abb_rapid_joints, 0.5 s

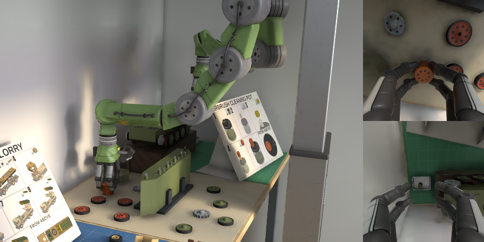R joints 46 -7 69 44 129 136 -3, 394 -521 225, 0 0 -100, 6 100 0, 50, tips 18 -33 147, 18 33 147, -18 33 146, -18 -33 147. L joints -6 13 11 62 147 104 72, 520 152 27, 0 0 -100, -15 99 0, 17, tips 20 17 145, 18 -17 145, -18 -14 145, -18 15 145. Torso joints 833. Base. Camera -172 1569 639, 29 -93 -24, -95 -31 4
T_ROB_R: MoveAbsJ [46.1,-6.9,69.4,44.3,129.5,135.6,-3.3], vmax, fine, tool0;
T_ROB_R: g_MoveTo 49.7;
T_ROB_R: Set_thumb [18.4,-33.1,146.6];
T_ROB_R: Set_index [18.4,32.6,146.6];
T_ROB_R: Set_middle [-18.4,32.7,146.5];
T_ROB_R: Set_ring [-18.4,-32.9,146.6];
T_ROB_L: MoveAbsJ [-5.7,12.7,11.4,62.2,147.3,104.4,71.5], vmax, fine, tool0;
T_ROB_L: g_MoveTo 17.0;
T_ROB_L: Set_thumb [19.8,16.5,144.8];
T_ROB_L: Set_index [18.4,-16.5,145.1];
T_ROB_L: Set_middle [-18.4,-14.1,144.6];
T_ROB_L: Set_ring [-18.4,15.4,144.8];
Set_torso [832.6];
Set_base [0.0,0.0,0.0];

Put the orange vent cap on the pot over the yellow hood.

T_ROB_R: g_MoveTo 50.0;
T_ROB_R: Set_thumb [18.4,-33.4,146.6];
T_ROB_R: Set_index [18.4,32.7,146.5];
T_ROB_R: Set_middle [-18.4,32.7,146.4];
T_ROB_R: Set_ring [-18.4,-33.3,146.6];
T_ROB_L: MoveAbsJ [-6.1,9.5,17.1,67.4,141.9,115.1,67.6], vmax, fine, tool0;
T_ROB_L: g_MoveTo 2.8;
T_ROB_L: Set_thumb [17.9,1.7,138.9];
T_ROB_L: Set_index [18.4,6.8,134.2];
T_ROB_L: Set_middle [-18.4,7.3,134.7];
T_ROB_L: Set_ring [-18.4,-7.0,134.9];
Set_base [-0.1,-0.1,0.0];
